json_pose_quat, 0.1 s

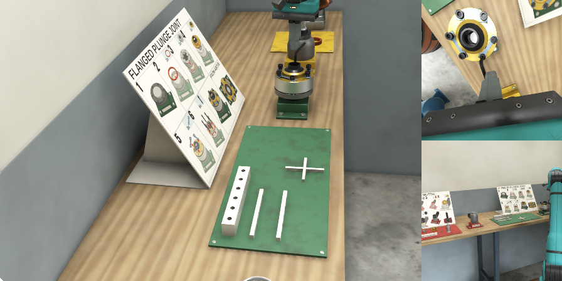R 606 -582 950, 2 1 -100, 95 -32 1, 0. Camera 653 689 1427, 13 -85 -51, -99 -11 -8
{"arm": {"position": [0.606, -0.582, 0.950], "rotation": [0.002, 0.813, 0.582, 0.010], "gripper": 0.000}}

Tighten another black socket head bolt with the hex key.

{"arm": {"position": [0.606, -0.565, 0.961], "rotation": [0.001, 0.810, 0.586, -0.002]}}
